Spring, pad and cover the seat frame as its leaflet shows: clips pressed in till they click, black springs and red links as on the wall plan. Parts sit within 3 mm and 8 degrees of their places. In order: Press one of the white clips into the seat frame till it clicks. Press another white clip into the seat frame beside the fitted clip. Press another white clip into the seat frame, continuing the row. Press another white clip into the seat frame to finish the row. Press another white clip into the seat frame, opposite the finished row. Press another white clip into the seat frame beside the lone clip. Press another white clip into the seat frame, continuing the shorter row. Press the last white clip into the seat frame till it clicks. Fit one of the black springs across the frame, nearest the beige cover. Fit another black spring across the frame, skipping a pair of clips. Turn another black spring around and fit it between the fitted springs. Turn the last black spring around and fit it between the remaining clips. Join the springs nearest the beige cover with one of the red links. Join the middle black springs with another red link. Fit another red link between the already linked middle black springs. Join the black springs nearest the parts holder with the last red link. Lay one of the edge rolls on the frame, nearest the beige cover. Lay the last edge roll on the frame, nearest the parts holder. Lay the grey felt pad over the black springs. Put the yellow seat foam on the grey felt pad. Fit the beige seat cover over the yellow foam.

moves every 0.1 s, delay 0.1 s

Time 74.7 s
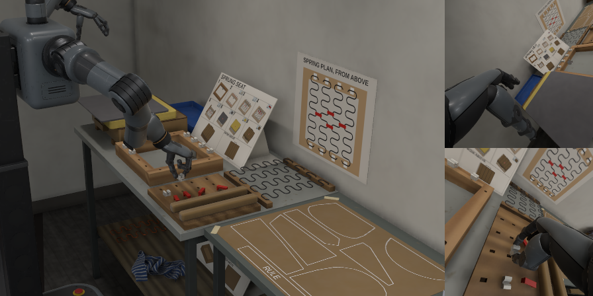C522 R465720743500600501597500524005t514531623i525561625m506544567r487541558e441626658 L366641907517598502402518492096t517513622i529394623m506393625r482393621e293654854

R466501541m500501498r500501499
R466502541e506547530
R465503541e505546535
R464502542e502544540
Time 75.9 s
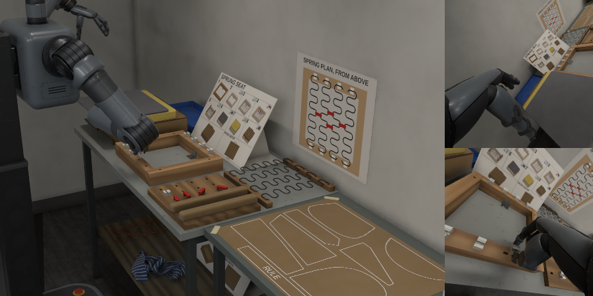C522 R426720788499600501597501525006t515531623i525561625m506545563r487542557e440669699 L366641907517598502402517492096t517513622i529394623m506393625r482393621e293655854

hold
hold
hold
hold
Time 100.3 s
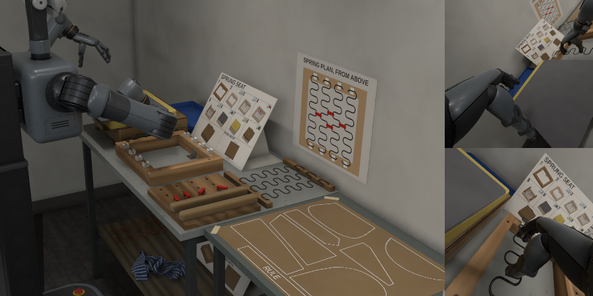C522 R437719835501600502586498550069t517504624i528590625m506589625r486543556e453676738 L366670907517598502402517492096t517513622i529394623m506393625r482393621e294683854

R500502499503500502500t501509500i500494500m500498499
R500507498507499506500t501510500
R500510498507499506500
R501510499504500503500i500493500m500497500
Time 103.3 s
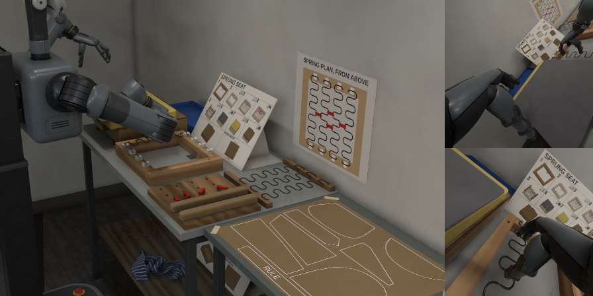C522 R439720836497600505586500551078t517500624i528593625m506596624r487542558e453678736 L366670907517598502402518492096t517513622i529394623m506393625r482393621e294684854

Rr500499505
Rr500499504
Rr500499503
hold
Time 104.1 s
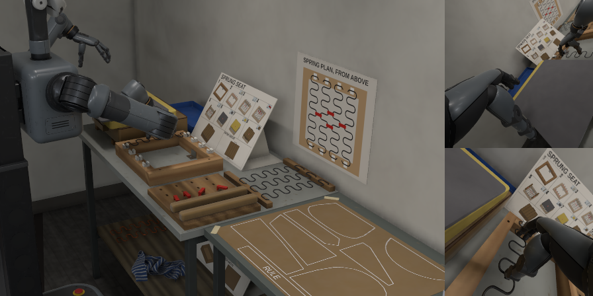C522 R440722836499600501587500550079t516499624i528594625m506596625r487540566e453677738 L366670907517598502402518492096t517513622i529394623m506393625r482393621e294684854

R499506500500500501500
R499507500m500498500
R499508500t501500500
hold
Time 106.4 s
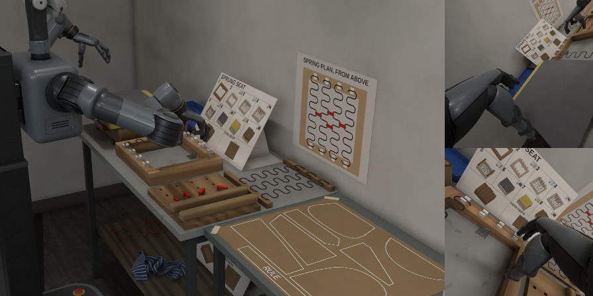C522 R476713797500600501586499551079t517499623i528594625m506594625r487540566e460664692 L366670907517598502402518492096t517513622i529394623m506393625r482393621e294684854

R537500460
R538500461
R541502465
R545504470501500499500e494484486
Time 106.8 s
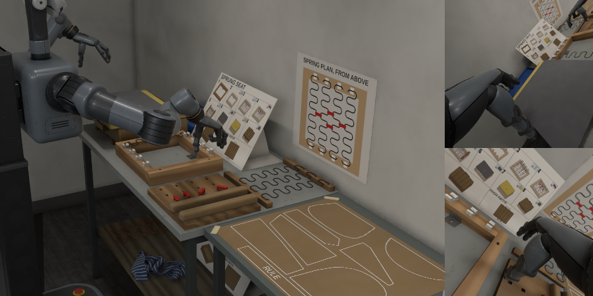C522 R494713778500600501586499551079t517499623i528594625m506594625r487540566e454655674 L366670907518598502402518492096t517513622i529394623m506393625r482393621e294684854

R548506478
R550507485
R551510493
R552512500
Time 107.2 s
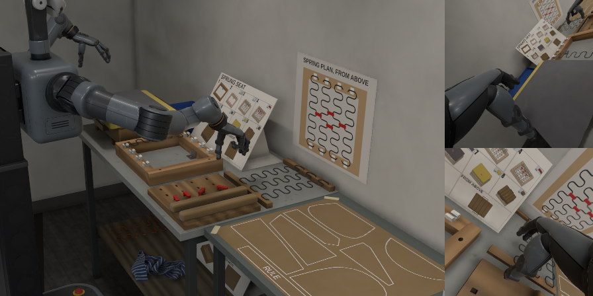C522 R512715770501600502586498551079t517499623i528594625m506594625r487540566e454653674 L366670907518598502402518492096t517513622i529394623m506393625r482393621e294684854

R551512506
R547512510
R541511511
R535510510
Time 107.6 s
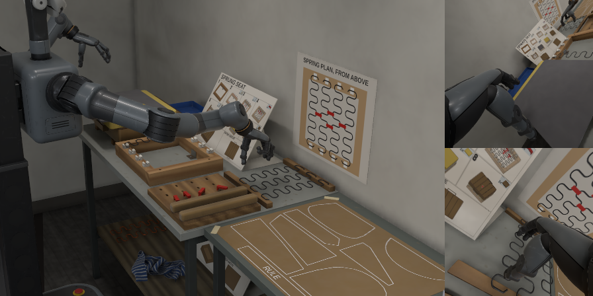C522 R535721772500600502586498551079t517499623i528594625m506594625r487540566e459659686 L366670907517598502402518492096t517513622i529394623m506393625r482393621e294684854

R527507508
R520505506
R511503503
hold
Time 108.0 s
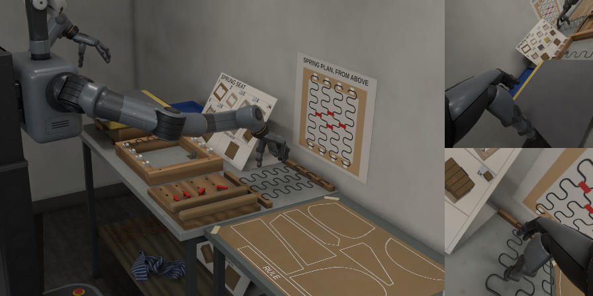C522 R547724775501600502586498551079t517499623i528594625m506594625r487540566e462662698 L366670907517598502402517492096t517513622i529394623m506393625r482393621e294684854

hold
hold
R500507500
R501515501e500503505
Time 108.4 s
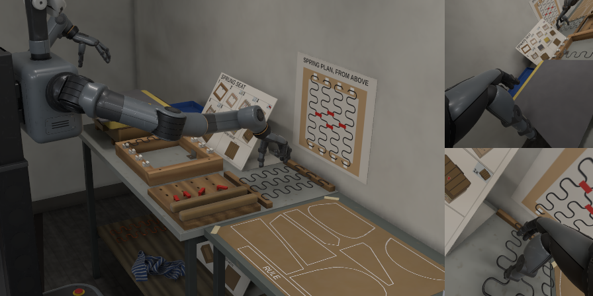C522 R548724775501600502586498550079t517499623i528594625m506594625r487540566e462662699 L366670907517598502402518492096t517513622i529394623m506393625r482393621e294684854

R501519501
R501517501
R499515499
R500510499
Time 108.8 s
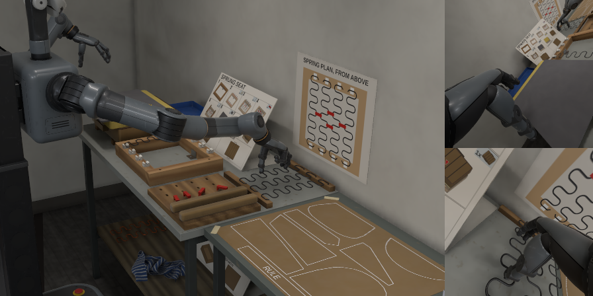C522 R548731776501600502586498550079t517499623i528594625m506594625r487540566e462664702 L366670907517598502402517492096t517513622i529394623m506393625r482393621e294684854

R500505500
hold
hold
R500500500
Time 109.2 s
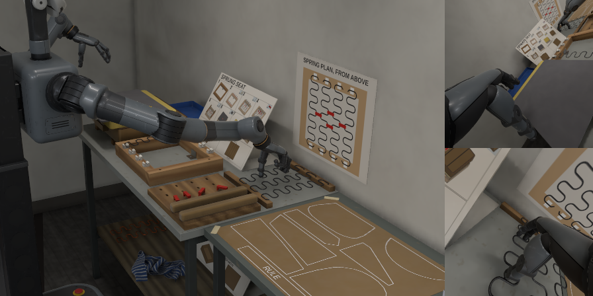C522 R548734775501600502586498550079t517499623i528594625m506594625r487540566e462666702 L366670907517598502402518492096t517513622i529394623m506393625r482393621e294684854

Rt500504500i500498500m500498500
Rt500506500i500496500m500495500
Ri500496500
Rt500501500i500499500m500500499
Rt500505500m500499499
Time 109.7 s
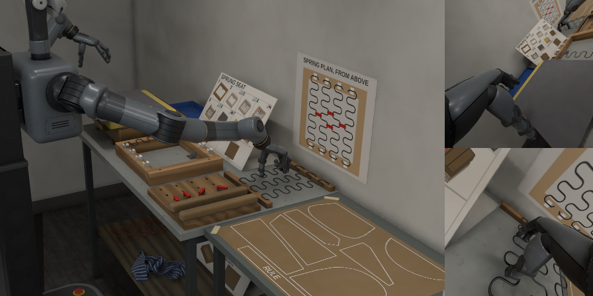C522 R548734775501600502586498550073t517502623i528591625m506591625r487540566e462666703 L366670907517598502402517492096t517513622i529394623m506393625r482393621e294684854

Rt500510501i500498501m500497500r500500498
Rt500512500i500495500m500495500r500500497
Rm500494500
Rt500510500i500494500m500493500r500500497
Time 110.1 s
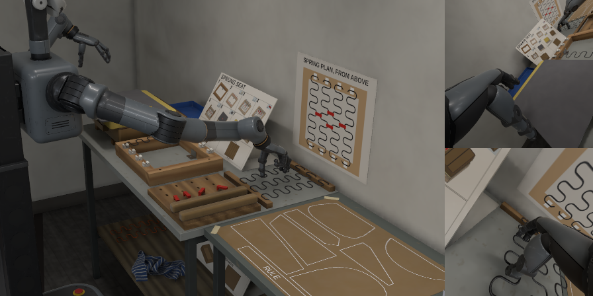C522 R548734775501600502586498550071t517505624i528592625m506592624r487540564e462666703 L366670907517598502402518492096t517513622i529394623m506393625r482393621e294684854

Rr500500497
Rm500494500
R500498500t501509501r500500497
R500490500m500495500
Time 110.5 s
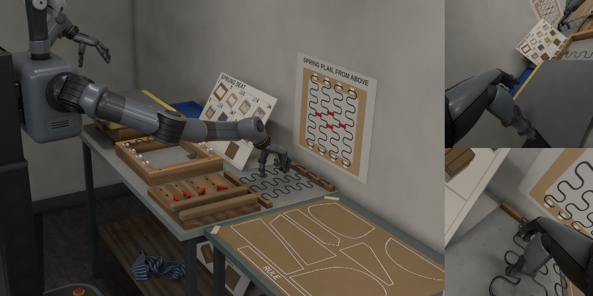C522 R548734775501600502586498550071t517504623i528591625m506591625r487540561e462666703 L366670907517598502402517492096t517513622i529394623m506393625r482393621e294684854

R499479499r500501497
R496467498t501511500
R490461497m500495500
R475466493r500501499
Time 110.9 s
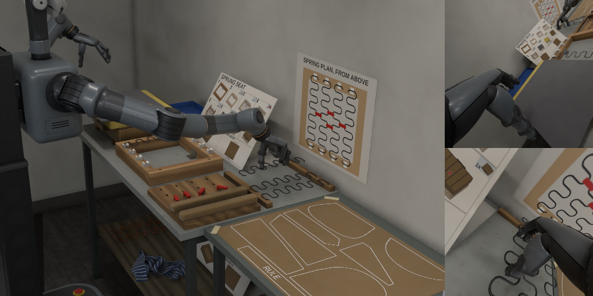C522 R547724775502600502586497550071t517504624i528591625m506591625r487541558e462663699 L366670907517598502402517492096t517513622i529394623m506393625r482393621e294684854

R461479488
R453490485r500501499e487485458
R450497484e485486461
R449501484e483487464
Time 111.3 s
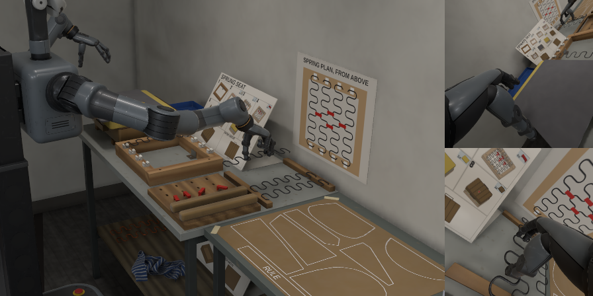C522 R528715769502600502586497550071t517504624i528591625m506591625r486542556e457655679 L366670907517598502402518492096t517513622i529394623m506393625r482393621e294684854

R448502484e483485468
R449501485500501501500e483484472
R449501486e483483475
R448501491e486485481
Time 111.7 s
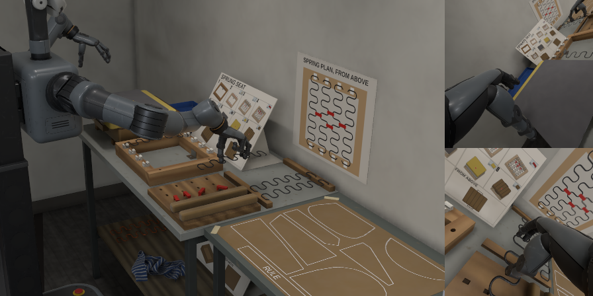C522 R508715763502600503587497550071t517504624i528591625m506591625r486542556e451650669 L366670907517598502402517492096t517513622i529394623m506393625r482393621e294683854

R448503499e491491488
R450503512
R454504524
R460503534
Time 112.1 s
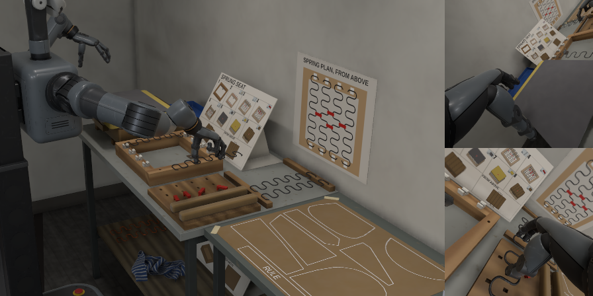C522 R486716765502600503587497550071t517504624i528591625m506591625r486542556e447646663 L366670907517598502402518492096t517513622i529394623m506393625r482393621e294684854

R465503540
R468503543
R469503544e516533542
R469503543e514528545
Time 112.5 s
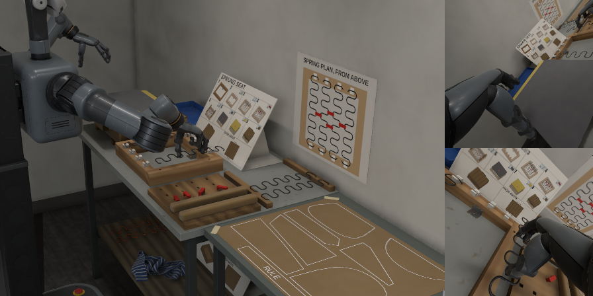C522 R471717782501600503587498550071t517504624i528591625m506591625r486542556e453661675 L366670907517598502402517492096t517513622i529394623m506393625r482393621e294684854

R470502542e510526546
R472502537500499500500e506522543
R476502532e503516540
R481501526e501512533
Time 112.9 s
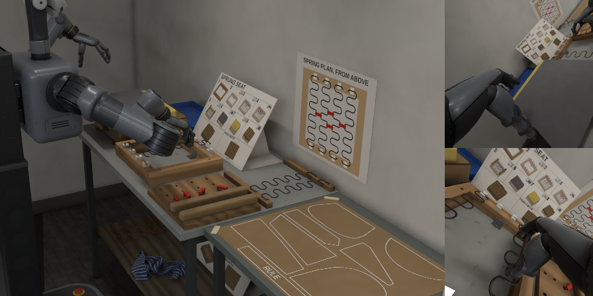C522 R459719799501600502586498550071t517504624i528591625m506591625r486542556e458672694 L366670907517598502402517492096t517513622i529394623m506393625r482393621e294684854

R485500521e500508526
R491501511
R497500504
hold
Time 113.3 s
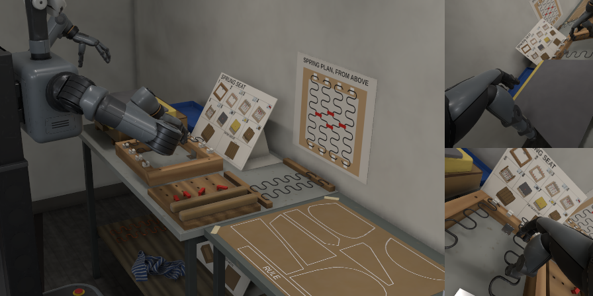C522 R453719806501600502586498550071t517504624i528591625m506591625r486542556e458676705 L366670907517598502402517492096t517513622i529394623m506393625r482393621e294683854

hold
hold
R500504500500500501500
R500508500500499502500
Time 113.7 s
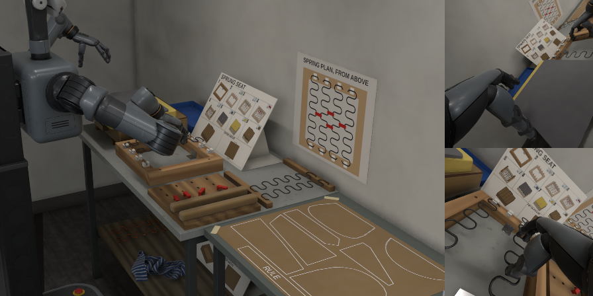C522 R453719806501600502586498550071t517504624i528591625m506591625r486542556e458676705 L366670907517598502402518492096t517513622i529394623m506393625r482393621e294684854

R500509499
R501508499
R501508500
R500508500
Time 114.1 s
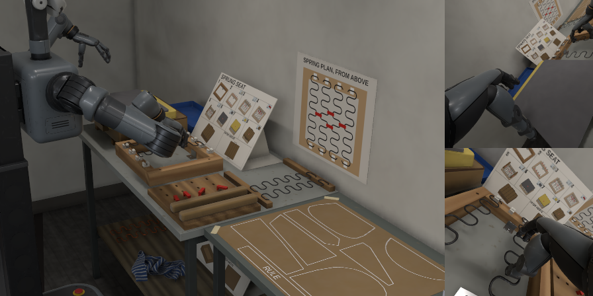C522 R453723806499600502586500551071t517504624i528591625m506591625r486542556e457677704 L366670907517598502402518492096t517513622i529394623m506393625r482393621e294684854

R499506500
R500503500
hold
hold
R500500501t500509500
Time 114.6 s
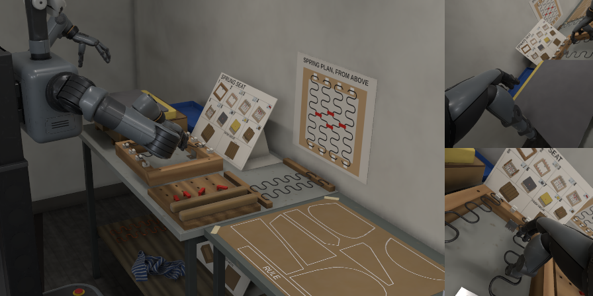C522 R453725806499600502586500551070t517505624i528591625m506590625r486542556e457679704 L366670907517598502402518492096t517513622i529394623m506393625r482393621e294684854

R500499501
R500500501
R500502500m500497500
hold
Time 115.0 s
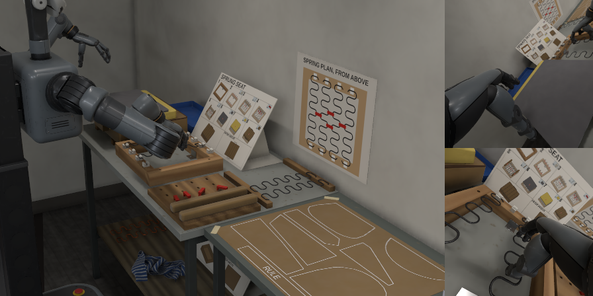C522 R453725807499600502586500551070t517504624i528591625m506590625r486542556e457679704 L366670907517598502402518492096t517513622i529394623m506393625r482393621e294684854

R500501500t501508501m500498500
hold
Rt501507501i500496501
Rt501506500i500497501
Rt500502500i500499500m500499500
Rt500499500i500500499m500501500
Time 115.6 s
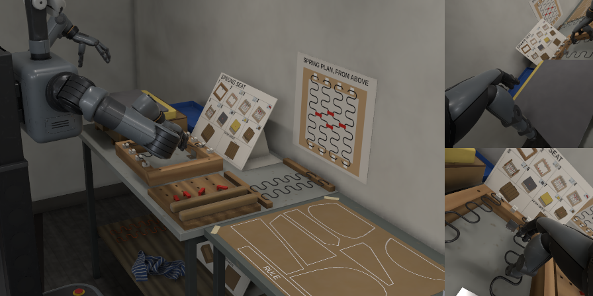C522 R453725807499600502586500551070t517504624i528591625m506590625r486542556e456679704 L366670907517598502402518492096t517513622i529394623m506393625r482393621e294684854

R500500500t500499500i500501500m500502500
Rt500498500i500502500m500503500
Rt500498500i500503500m500503500
Rt500497500m500503500
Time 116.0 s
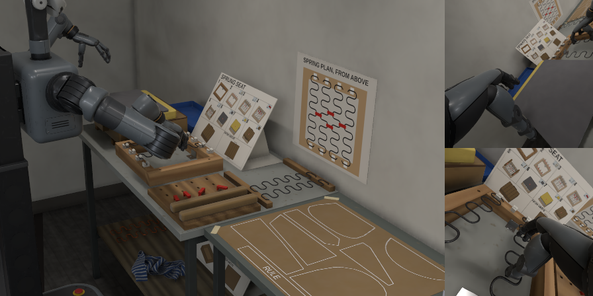C522 R453725807499600502586500551074t516502624i528593625m506592625r486542556e456679704 L366670907517598502402518492096t517513622i529394623m506393625r482393621e294684854

Ri500501500m500502500r500499502
R500498500r500499504
R500489500r500499504
R503481498r500499504
R514479488t500499500r500499504e506484486
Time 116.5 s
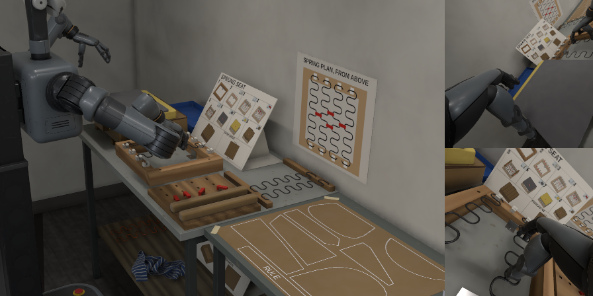C522 R453724807499600502586500551078t516500624i528595625m506594625r487541560e457678704 L366670907517598502402518492096t517513622i529394623m506393625r482393621e294684854

R527484477r500499505
R536490470
R541497466500500499500
R543500465r500500501
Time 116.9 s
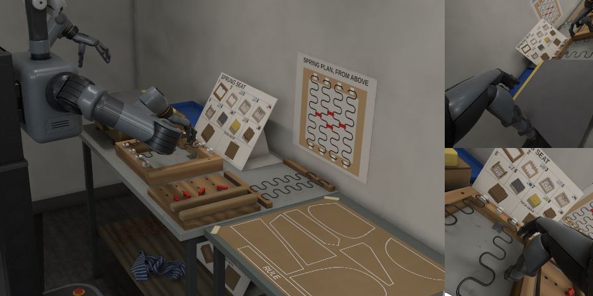C522 R463717798499600502586499551079t516499624i528595625m506594625r487540565e458671694 L366670907517598502402518492096t517513622i529394623m506393625r482393621e294684854

R544500464e493475464
R543499465e492474467
R543499465500501499500r500500501e491476472
R545501466
